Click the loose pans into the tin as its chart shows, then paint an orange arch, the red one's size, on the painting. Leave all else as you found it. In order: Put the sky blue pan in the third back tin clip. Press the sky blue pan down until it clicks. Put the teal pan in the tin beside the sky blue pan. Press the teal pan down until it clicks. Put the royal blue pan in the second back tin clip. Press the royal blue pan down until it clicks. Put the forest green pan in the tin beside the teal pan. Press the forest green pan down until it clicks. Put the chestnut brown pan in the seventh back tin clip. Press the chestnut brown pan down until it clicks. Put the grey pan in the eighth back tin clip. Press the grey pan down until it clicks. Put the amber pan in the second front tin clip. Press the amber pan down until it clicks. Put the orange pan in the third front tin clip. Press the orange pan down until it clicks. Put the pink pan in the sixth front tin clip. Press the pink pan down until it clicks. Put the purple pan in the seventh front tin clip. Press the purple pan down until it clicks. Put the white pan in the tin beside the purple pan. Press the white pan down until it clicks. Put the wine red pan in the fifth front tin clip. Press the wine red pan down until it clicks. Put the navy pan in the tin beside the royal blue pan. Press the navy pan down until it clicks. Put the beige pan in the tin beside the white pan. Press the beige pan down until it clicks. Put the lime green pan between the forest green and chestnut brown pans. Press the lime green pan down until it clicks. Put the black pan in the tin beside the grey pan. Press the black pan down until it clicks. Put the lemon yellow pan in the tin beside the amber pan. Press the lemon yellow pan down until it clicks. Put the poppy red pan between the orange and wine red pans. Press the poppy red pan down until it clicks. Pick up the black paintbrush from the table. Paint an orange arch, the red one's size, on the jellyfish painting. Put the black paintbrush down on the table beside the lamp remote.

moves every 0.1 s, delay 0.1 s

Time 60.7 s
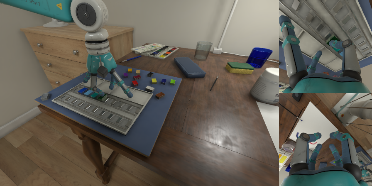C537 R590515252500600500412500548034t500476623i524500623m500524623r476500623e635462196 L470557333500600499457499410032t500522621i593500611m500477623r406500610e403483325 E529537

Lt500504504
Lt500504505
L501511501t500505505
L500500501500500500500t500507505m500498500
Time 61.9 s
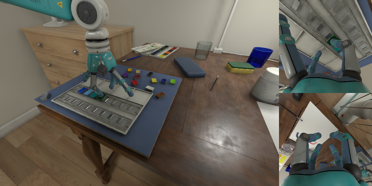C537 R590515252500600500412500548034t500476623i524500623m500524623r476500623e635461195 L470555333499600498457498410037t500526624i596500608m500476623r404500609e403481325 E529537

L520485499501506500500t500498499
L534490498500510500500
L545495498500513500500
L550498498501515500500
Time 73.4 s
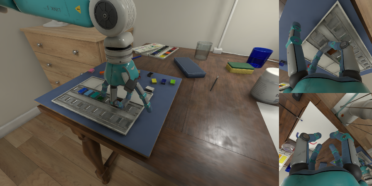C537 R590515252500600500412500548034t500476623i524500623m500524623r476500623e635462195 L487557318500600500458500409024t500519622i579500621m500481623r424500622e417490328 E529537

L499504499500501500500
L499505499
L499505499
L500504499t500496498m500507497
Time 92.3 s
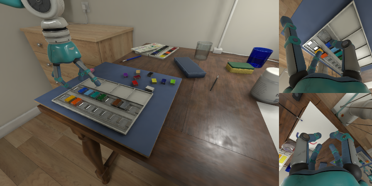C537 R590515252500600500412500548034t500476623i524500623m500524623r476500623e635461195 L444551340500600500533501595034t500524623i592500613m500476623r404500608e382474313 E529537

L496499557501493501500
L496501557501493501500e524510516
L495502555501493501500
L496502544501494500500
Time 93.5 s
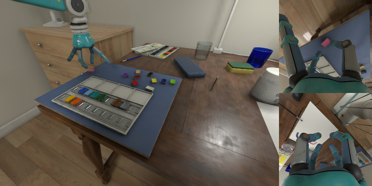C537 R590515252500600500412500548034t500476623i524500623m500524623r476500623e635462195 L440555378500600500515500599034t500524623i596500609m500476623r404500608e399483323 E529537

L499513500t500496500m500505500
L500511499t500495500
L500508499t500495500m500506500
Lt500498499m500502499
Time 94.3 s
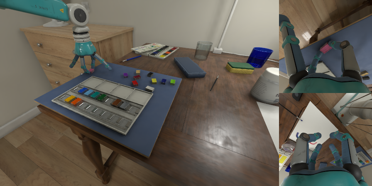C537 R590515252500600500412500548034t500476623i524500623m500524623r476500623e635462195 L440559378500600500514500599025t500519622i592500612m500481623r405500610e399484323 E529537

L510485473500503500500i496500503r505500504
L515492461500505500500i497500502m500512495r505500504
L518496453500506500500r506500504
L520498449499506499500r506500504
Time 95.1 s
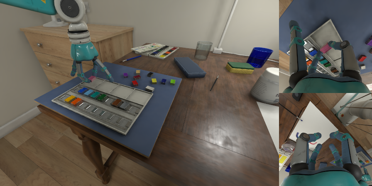C537 R590515252500600500412500548034t500476623i524500623m500524623r476500623e635462195 L454554346500600500527500596024t500519622i582500620m500482623r417500618e391481319 E529537

L520499449499507500500r505500503
L520500449499506500500
L519502451500506499500
L515503460500505499500e514512505
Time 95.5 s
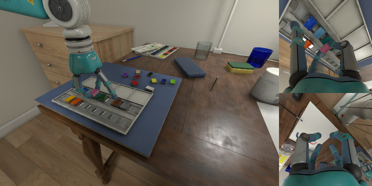C537 R590515252500600500412500548034t500476623i524500623m500524623r476500623e635462195 L464555322500600500538500593024t500519622i581500620m500482623r423500622e395487320 E529537

L510503472499504500500e512510504
L506501486
hold
hold
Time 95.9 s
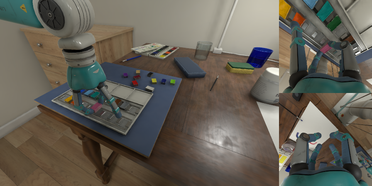C537 R590515252500600500412500548034t500476623i524500623m500524623r476500623e635462195 L468556312500600499542501591024t500519622i581500620m500482623r424500622e398489321 E529537

L499499500
hold
hold
L500503501
L500506501
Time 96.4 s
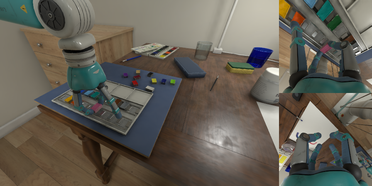C537 R590515252500600500412500548034t500476623i524500623m500524623r476500623e635462195 L468557313500600499542501591024t500519622i581500620m500482623r425500622e398490321 E529537

L500506500
L500505500t500494498i503500498m500509496
Lt500498499i501500500m500503499
Lt500501500i499500501m500499500
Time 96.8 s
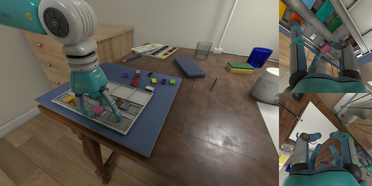C537 R590515252500600500412500548034t500476623i524500623m500524623r476500623e635462195 L468559313499600500542501591025t500519623i583500619m500481623r425500622e399491321 E529537

Lt500502500m500498500
L499500500500500499500t500502500i499500501m500497500
hold
Li501500499m500498500r496500498
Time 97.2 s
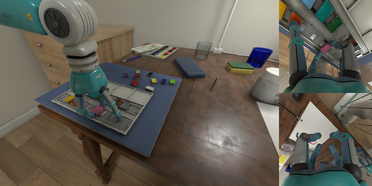C537 R590515252500600500412500548034t500476623i524500623m500524623r476500623e635462195 L468559313499600500542500591029t500522623i583500619m500479623r425500622e399491321 E529537

hold
L499499500
L499491500
L498484498i504500497
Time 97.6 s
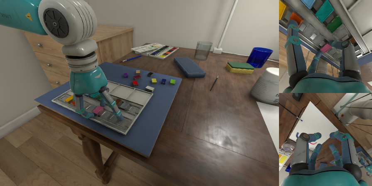C537 R590515252500600500412500548034t500476623i524500623m500524623r476500623e635462195 L468558313499600500542500591031t500522623i583500618m500478623r421500621e398490321 E529537

L494487488r495500497
L491495479t500501500i507500495m500499500r489500493
L493502484i507500495r489500493
L497505494t500501500i508500494r489500492
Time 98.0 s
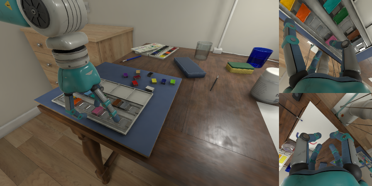C537 R590515252500600500412500548034t500476623i524500623m500524623r476500623e635462195 L465556307500600500542500591032t500523623i590500614m500477623r413500616e396490320 E529537

L500506499i506500495r492500494
L500506499t500501500r494500495
L500508499i502500498
L499512499
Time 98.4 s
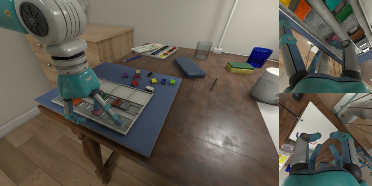C537 R590515252500600500412500548034t500476623i524500623m500524623r476500623e635462195 L465558307500600501542499591031t500521621i595500609m500477623r405500610e396491319 E529537

L498511498t500503502r498500498
hold
L497509496t500506504
Lt500507505
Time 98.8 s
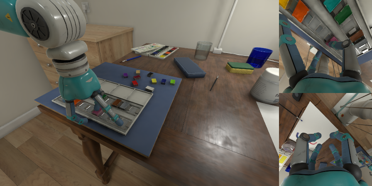C537 R590515252500600500412500548034t500476623i524500623m500524623r476500623e635462195 L466559308501600502542497591030t500520620i596500609m500477623r406500610e396492319 E529537

L497508496t500508505
L498501497t500509506
L498493497
L498487499t500508504
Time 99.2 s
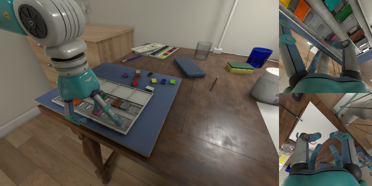C537 R590515252500600500412500548034t500476623i524500623m500524623r476500623e635462195 L465557307500600501542499591035t500525625i596500609m500477623r406500610e396491319 E529537

L500483502t500502501
L504485513500496500500t500497498
L508491528500491500500t500495497e507489506
L512496542500487501500e510492508
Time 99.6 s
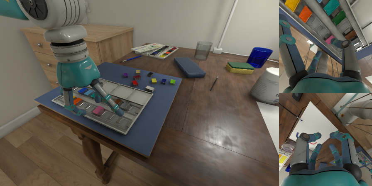C537 R590515252500600500412500548034t500476623i524500623m500524623r476500623e635462195 L467552313500600500536500593035t500526624i596500609m500477623r405500610e397487321 E529537

L515498551500484501500
L516499554500483500500
L516499555500483500500
L516499555501483500500
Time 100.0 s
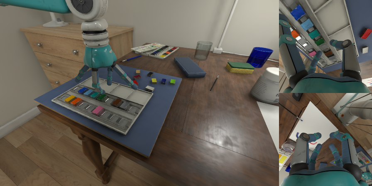C537 R590515252500600500412500548034t500476623i524500623m500524623r476500623e635461195 L473552336500600499512501599034t500524623i596500609m500477623r405500610e404487325 E529537

L516499555501483500500
L515500554501483500500
L515501552501483500500
L512501542501487500500
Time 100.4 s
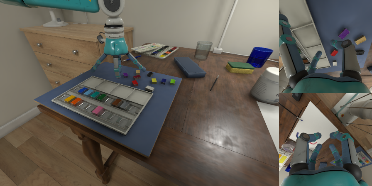C537 R590515252500600500412500548034t500476623i524500623m500524623r476500623e635461195 L480552359500600499486501599034t500524623i596500609m500477623r405500610e416489328 E529537

L508500529501491500500
L503500515501495500500
hold
hold
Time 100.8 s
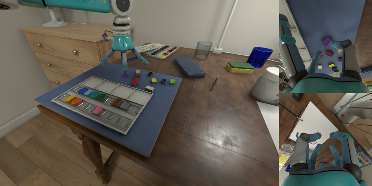C537 R590515252500600500412500548034t500476623i524500623m500524623r476500623e635461195 L482553367500600499478501598034t500524623i596500609m500477623r405500610e422489329 E529537

hold
L500505500501499500500
L500512500
L499515499500499500500
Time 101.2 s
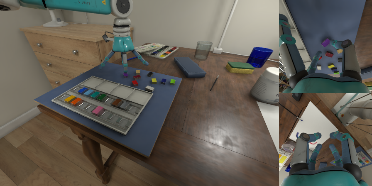C537 R590515252500600500412500548034t500476623i524500623m500524623r476500623e635461195 L482555367500600500477500597034t500524623i596500609m500477623r405500610e422490329 E529537

L499514499500499500500t500496500m500503500
L500510499500499500500m500504500
L500507499t500495500m500504500
L500503500t500495500m500504500
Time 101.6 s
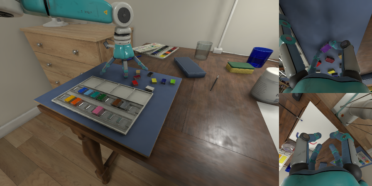C537 R590515252500600500412500548034t500476623i524500623m500524623r476500623e635461195 L482561367500600499476500597027t500520623i596500609m500479623r405500610e423493328 E529537

L499499500t500499500m500501500r499500499
L499491499t500497498i499500501m500506497
L499484497t500494497i496500504m500512495r502500502
L498482486500504500500t500491496i495500504m500513494r505500504
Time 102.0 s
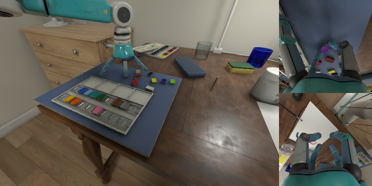C537 R590515252500600500412500548034t500476623i524500623m500524623r476500623e635461195 L482559367500600500476500597026t500519623i595500609m500480623r406500610e423492328 E529537

L496487472500509500500i495500504r506500505
L493493459500514500500t500491496i495500504r506500505
L492497450500516500500i495500504r505500504
L492499446499517500500i494500504
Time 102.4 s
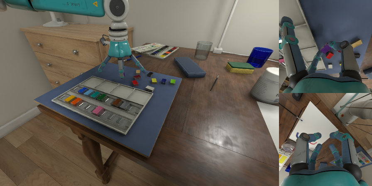C537 R590515252500600500412500548034t500476623i524500623m500524623r476500623e635461195 L480554351500600500494500600024t500519623i589500614m500481622r412500616e413490327 E529537

L492499445499518500500
L492498446499518500500i495500503r502500501
L492499446499518499500i495500503
L492501446499518500500i494500503
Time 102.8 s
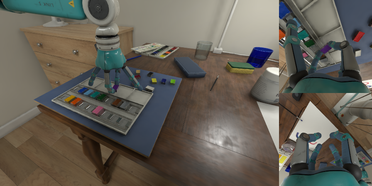C537 R590515252500600500412500548034t500476623i524500623m500524623r476500623e635461195 L477555328500600500521500598024t500519623i583500618m500481622r417500619e406490325 E529537

L492502448500517500500
L494503458500513500500
L496503471499509500500i496500502e500504499
L498502485499505500500e501501500
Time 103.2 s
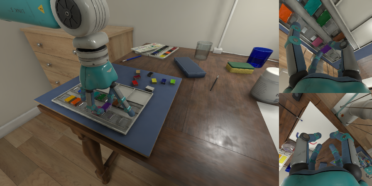C537 R590515252500600500412500548034t500476623i524500623m500524623r476500623e635462195 L474556310500600500540500591024t500519623i578500621m500481622r419500620e405493323 E529537

hold
hold
hold
L500502501500501500500
L500505502500502500500
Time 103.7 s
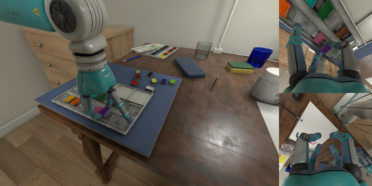C537 R590515252500600500412500548034t500476623i524500623m500524623r476500623e635462195 L474557309500600500542501591024t500519623i575500622m500481622r419500620e405493323 E529537

L500506501
L500504500t500493497m500509497r497500498
L500502500t500498499m500503499r499500499
Lt500501500m500499500r499500500
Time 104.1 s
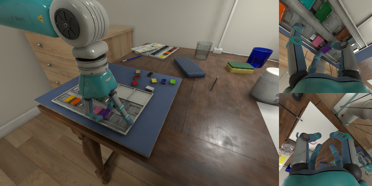C537 R590515252500600500412500548034t500476623i524500623m500524623r476500623e635462195 L474560310500600499543501590025t500519623i575500622m500481623r420500620e405494323 E529537

Lt500502500m500498500r499500500
Lt500503500m500498500
hold
Lt500502500i504500498m500499500r497500498
Li505500498
L500497499i505500498
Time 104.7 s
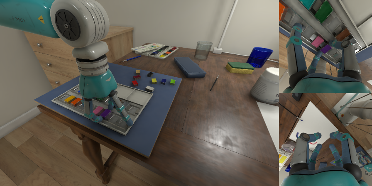C537 R590515252500600500412500548034t500476623i524500623m500524623r476500623e635462195 L474560310499600500543501590031t500523623i577500621m500478623r420500621e405494323 E529537

L500490499i506500497m500499500r494500496
L499483498i507500495r495500497
L494487488i510500493m500499500r491500494
L490496479t500501500i511500492m500499500r488500491
